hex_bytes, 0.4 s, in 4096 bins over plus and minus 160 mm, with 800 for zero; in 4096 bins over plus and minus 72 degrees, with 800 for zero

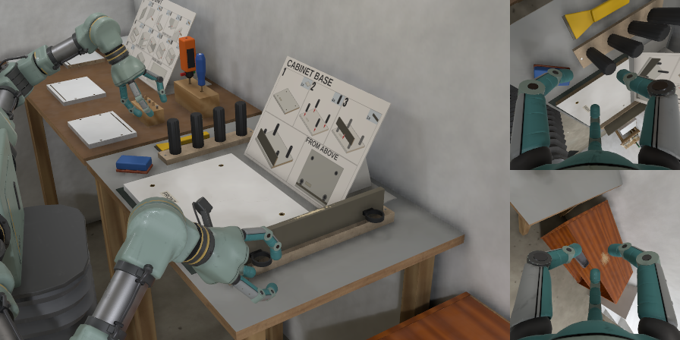R -3 651 887, 61 64 46, 78 -38 -50, 46, tips 0 -31 147, 26 16 146, -26 15 146. L -304 700 1706, 45 89 -7, 72 -32 62, 73, tips 0 44 146, 39 -22 147, -39 -22 146. Base. Camera 858, -1 47 88, 100 3 0

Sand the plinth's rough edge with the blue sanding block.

800800800800800800AD08008008008008008008008008007F26978AE7927A39BA7AB800800800800800800800800800800800800
